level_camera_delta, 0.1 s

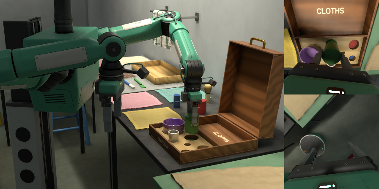R -86 418 1090, 0 100 0, -16 0 -99, 110. L 200 614 1615, 0 100 -1, 16 -1 -99, 57. Base. Camera 732, 0 30 95, 100 1 0

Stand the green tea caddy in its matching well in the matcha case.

R500500500500500500500 L501504501500500500497 B500500500
